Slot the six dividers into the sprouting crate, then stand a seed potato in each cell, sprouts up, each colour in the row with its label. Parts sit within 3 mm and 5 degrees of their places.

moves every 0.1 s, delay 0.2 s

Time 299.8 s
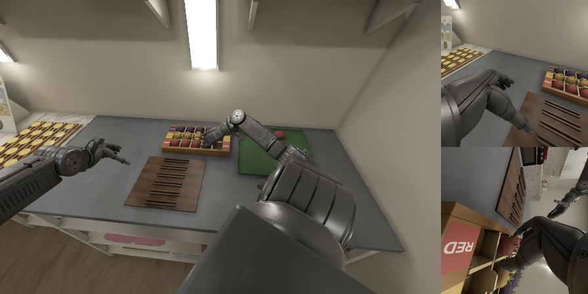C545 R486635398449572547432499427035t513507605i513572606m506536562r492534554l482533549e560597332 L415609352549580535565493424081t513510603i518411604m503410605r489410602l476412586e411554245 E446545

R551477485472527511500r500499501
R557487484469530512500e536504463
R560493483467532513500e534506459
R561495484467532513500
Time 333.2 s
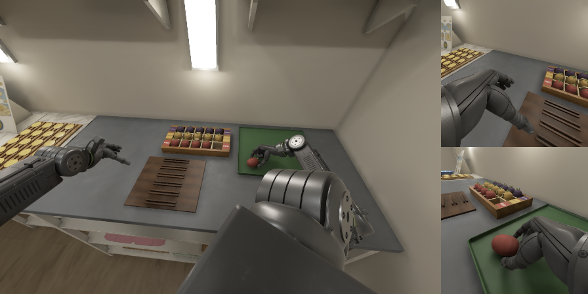C545 R542646377445579473455500589026t513511604i513565605m506536563r492534556l482533550e580607294 L415610353549580535565494424081t513510603i518411604m503410605r489410602l476412586e410555246 E446545

Rt500504500i500496500
hold
Rt501511498i501490498m500500498r500500498l500500499
Rt501518497i502483496m500500497l500500498
Rt501519496i502481495r500500497l501500498
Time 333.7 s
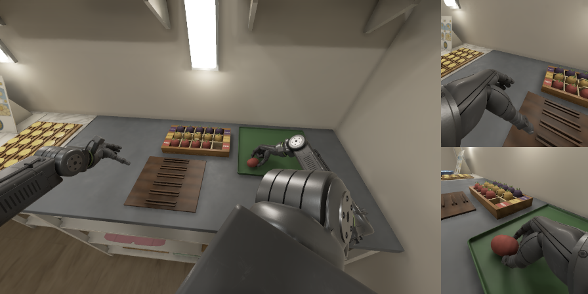C545 R542646377445579473455500589023t513514604i512562605m506536562r492534555l482533550e580607294 L415610353549580535565494424081t513510603i518411604m503410605r489410602l476412586e410555246 E446545

Rt502520496i503480495m500500497l501500498
Rt501514497i502486497m500500497r500500498l501500498
Rt501509499i502491499r500500498l500500498
R500495498m500500497r500500498l500500498
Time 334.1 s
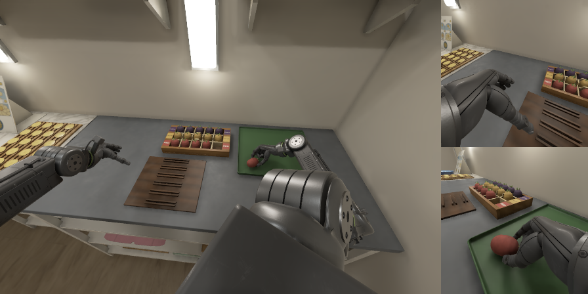C545 R542646377445579473455500589022t512515604i513561605m506536558r492534552l483533547e580607294 L415610353549580535565494424081t513510603i518411604m503410605r489410602l476412586e410555246 E446545

R501487498r500500498l500500498
R499474499502499499500m500500497r500500498e513486501
R495459501506495499500e517481504
R487454504514489498500
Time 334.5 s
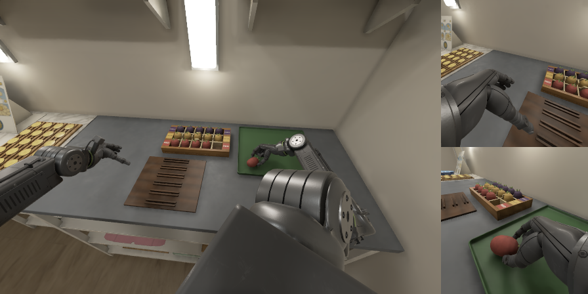C545 R542641377446579473455499589022t512514605i513562606m506536554r492533549l482533544e582606294 L415610353549580535565493424081t513510603i518411604m503410605r489410602l476412586e410555246 E446545

R479460506524481497500t501511499i500490498m500501499r500501499l500501499
R473471509531475496500t502513498i501488497
R470479510534472496500t502515497i501486496
R469484510535471496500t502517497i502484496r499501499l500501499
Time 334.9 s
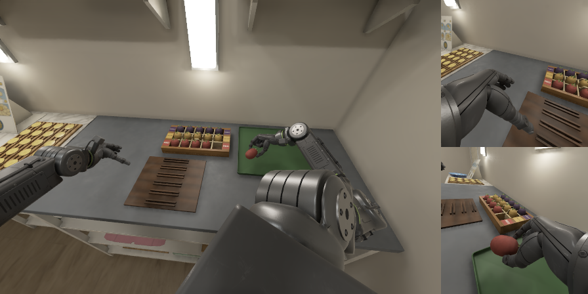C545 R535629380454588485436479573022t513514605i513561605m506537553r492534548l482534544e584602297 L415609353549580536565494424081t513510603i518411604m503410605r489410602l476412586e410555246 E446545

R470486510536471496500t501519496i502482496
R470488510536472496500t502520495i503481495
R470489509536472496500r500501499e491498520
R470490510536471496500e495493522
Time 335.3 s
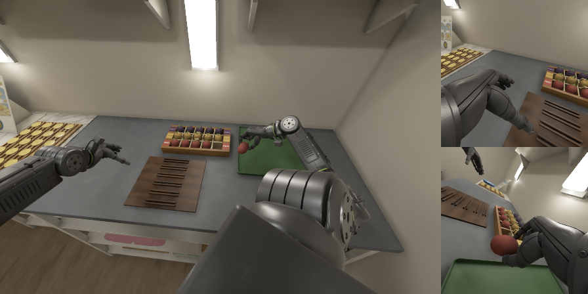C545 R527625384460591505417461540022t513515605i513561605m506537553r491535548l482535543e579605303 L415610353549580535565493424081t513510603i518411604m503410605r489410602l476412586e410555246 E446545

R471491510536471495500r500501499e493493523
R472491510536471495500
R471492510536472495500e489494523
R471493510536471496500e491490524
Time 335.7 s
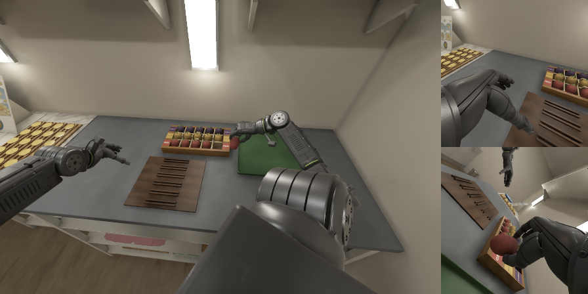C545 R516622389459586530409460492021t513515604i514561605m506537553r491536547l482535543e577603310 L415609353549580535565494424081t513510603i518411604m503410605r489410602l476412586e410555246 E446545

R472493510536471496500e491488525
R473496510536472496500e492486526
R473502510535473495500e489488525
R477510509530477496500
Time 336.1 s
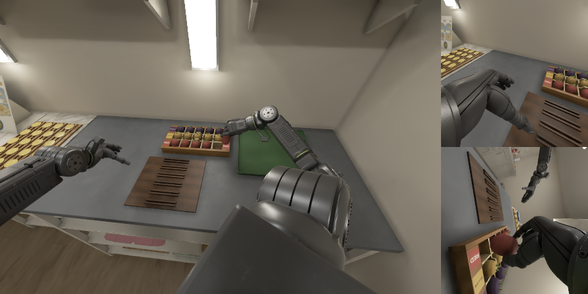C545 R505620394449570550419481444021t513515604i514561605m506537553r491536547l482535543e574600318 L415610353549580535565494424081t513510603i518411604m503410605r489410602l476412586e411555246 E446545

R484519506522483497500
R491520503513490498500
R496514500506495499500
hold
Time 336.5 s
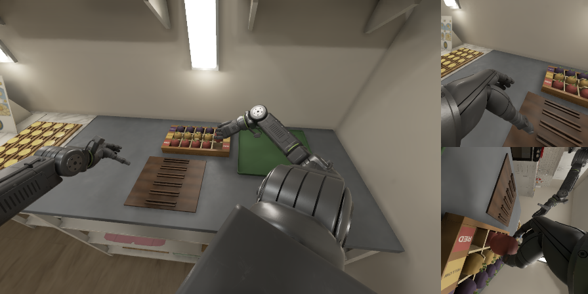C545 R500625396441560555431499428021t513515604i514561605m506537553r491536547l482535543e570599323 L415610352549580535565493424081t513510603i518411604m503410605r489410602l476412586e411554246 E446545

Rt501516497i501483496
Rt501510499i500489498m500501499
Rt501508499i500491498
hold
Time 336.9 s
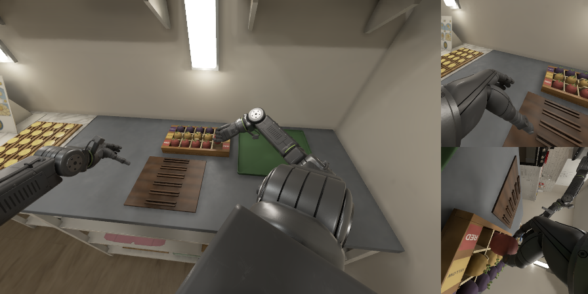C545 R499627397440559555432500426022t513515604i513561605m506538553r491536547l482535543e569600323 L415610352549580536565494424081t513510603i518411604m503410605r489410602l476412586e410554246 E446545

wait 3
R501498498
hold
R501498498
hold
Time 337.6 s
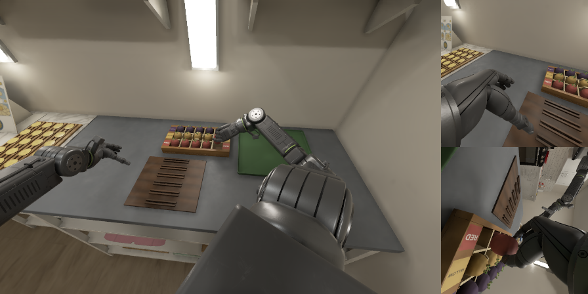C545 R499627396441559555432500426023t514514605i512561605m506538552r491536547l482535543e569600323 L415610352549580535565493424081t513510603i518411604m503410605r489410602l476412586e411555246 E446545

Rt499509499m500499501
hold
hold
R499508499500500502500
R499518499500500504500
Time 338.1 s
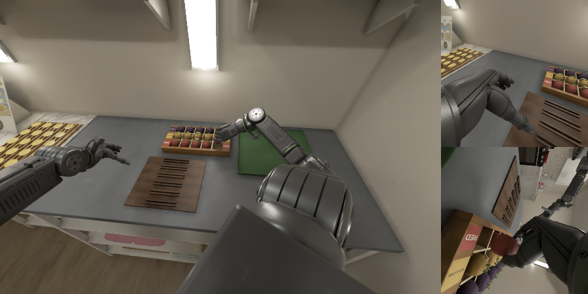C545 R499627396441559555432500426023t513514605i512561605m506537553r491536547l482535543e569600323 L415610352549580535565493424081t513510603i518411604m503410605r489410602l476412586e411555246 E446545

R499527499
R499529499
R500525498
R500517498t501512498i502489498
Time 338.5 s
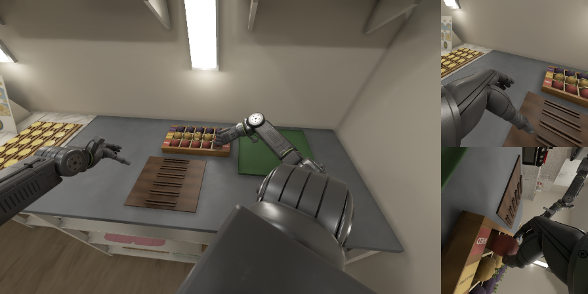C545 R499634397438557555432498426023t513514605i512561605m506537553r491536547l482535543e566603322 L415610352549580535565494424081t513510603i518411604m503410605r489410602l476412586e411555246 E446545

R500509498t500510498i501491498
R500503498
hold
hold
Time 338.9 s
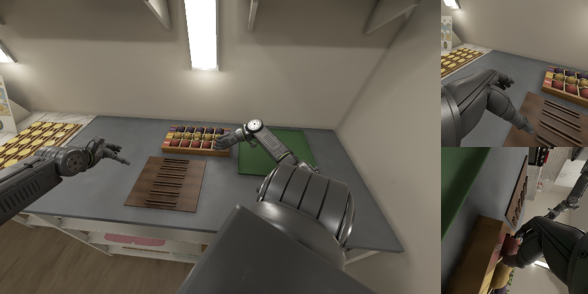C545 R499639397438557555432498426022t512514604i512561605m506537553r491536547l482535543e564605322 L415610352549580535565494424081t513510603i518411604m503410605r489410602l476412586e411554246 E446545

hold
Rt500505500i501496500
Rt500500501i501500500
Rt500499500i500501500
Rt500499500i499501500
Rt500498500i499502500
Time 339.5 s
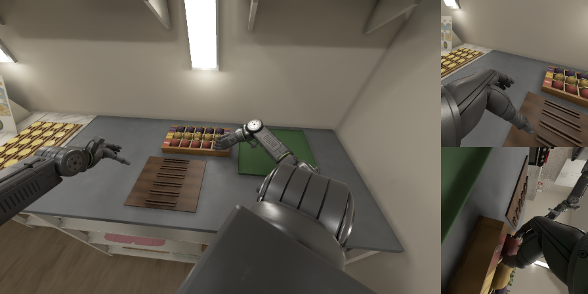C545 R499639397439557555432498426025t512513605i513562605m506537553r491536547l482535543e564605322 L415610352549580535565493424081t513510603i518411604m503410605r489410602l476412586e411555246 E446545

Rt500497500i500503500
Rt500494500i500508500m500499503r500499503l500500502
Rm500500505l500499502
Rt500498500m500500505r500499506l500498505
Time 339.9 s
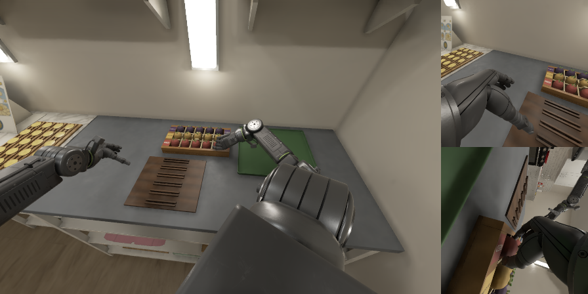C545 R499639397439557555432498426028t512510605i512565605m506537553r491536547l482535543e564605322 L415610352549580535565494424081t513510603i518411604m503410605r489410602l476412586e411555246 E446545

Rm500500505r500499504l500499503
R501493499i501501500m500500504r500500503
R501482499r500500502l501500501
R497466500500502498500m500500502l501500501e512487505
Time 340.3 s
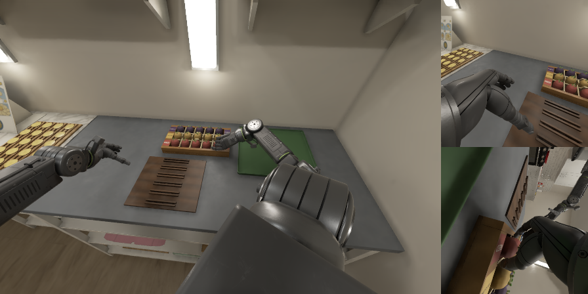C545 R499639397439557555432498426034t512507605i512571605m506537560r492534553l482533547e564605322 L415610352549580535565493424081t513510603i518411604m503410605r489410602l476412586e411555246 E446545

R492450502500506495500r500500502l500500501e516479509
R481445507500513489500l500500501e515469518
R467448514499521481500l500500501e507456531
R457458517499526477500r500499501l500500501
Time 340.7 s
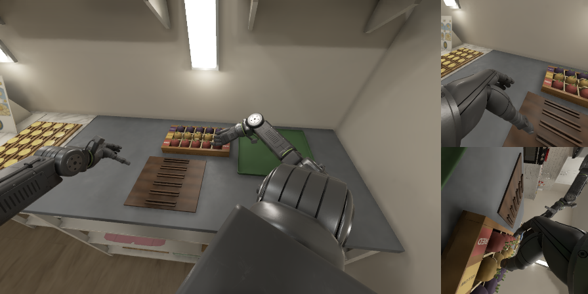C545 R498628398443559557429500429034t512507605i513572605m506537562r492534555l482533548e569598324 L415609352549580535565493424081t513510603i518411604m503410605r489410602l476412586e410554246 E446545

R454467518500527476500
R458474519500527477500e463461543
R462476521501528477500l501500501e443485536
R462476522501528477500e425500530
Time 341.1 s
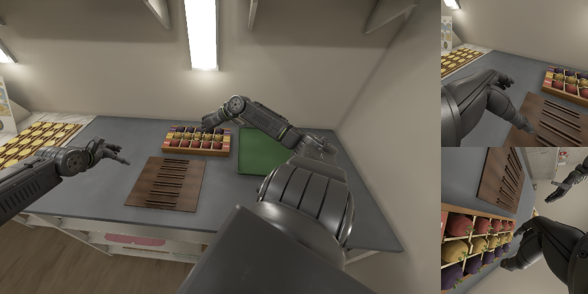C545 R484615404479571567415521451034t512507605i513572605m506537562r492534556l482533549e564581339 L415610353549580535565493424081t513510603i518411604m503410605r489410602l476412586e411555246 E446545

R464476519501525479500e423498525
R468478514501520482500e431491519
R478484508501513488500e453490511
R489490503501507494500
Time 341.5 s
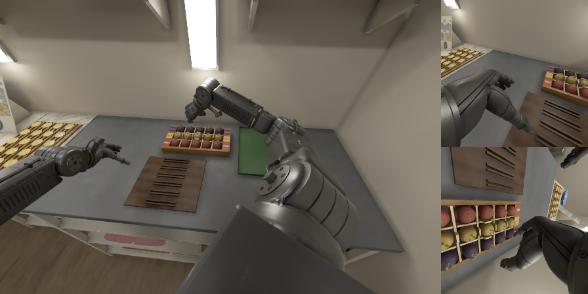C545 R473608412522572566413545480034t512507605i513572605m506537562r492533556l482533550e542580348 L415610352549580535565493424081t513510603i518411604m503410605r489410602l476412586e411554245 E446545

hold
hold
hold
hold
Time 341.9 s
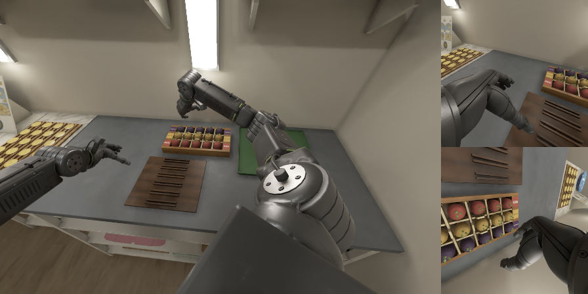C545 R471606413530570565414550486034t512507605i513572605m506537562r492533556l482533550e536579349 L415610352549580536565494424081t513510603i518411604m503410605r489410602l476412586e411554246 E446545

hold
hold
hold
hold
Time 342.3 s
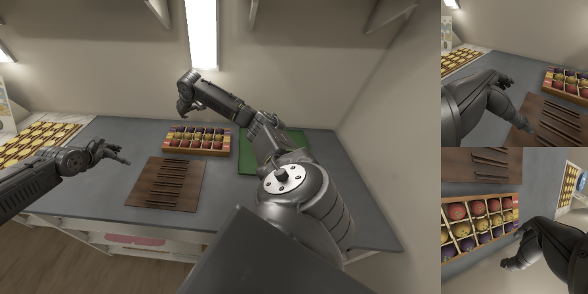C545 R470606413530570565414550486034t512507605i513572605m506537562r492533556l482533550e536579349 L415610352549580535565493424081t513510603i518411604m503410605r489410602l476412586e411554245 E446545

hold
hold
hold
hold
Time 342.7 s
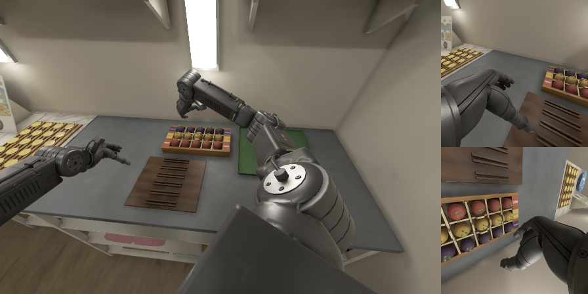C545 R470606413530570565414550486034t512507605i513572605m506537562r492533556l482533550e536579349 L415610352549580535565494424081t513510603i518411604m503410605r489410602l476412586e411554245 E446545

hold
hold
hold
hold
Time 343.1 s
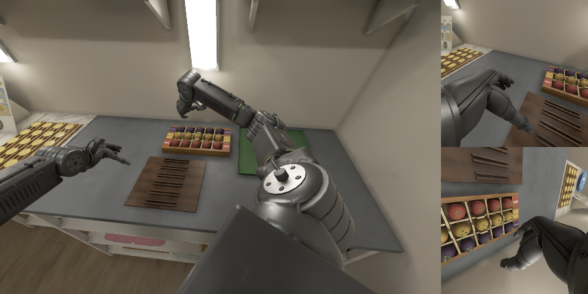C545 R470606413530570565414550486034t512507605i513572605m506537562r492533556l482533550e536579349 L415610352549580535565493424081t513510603i518411604m503410605r489410602l476412586e411554245 E446545

done
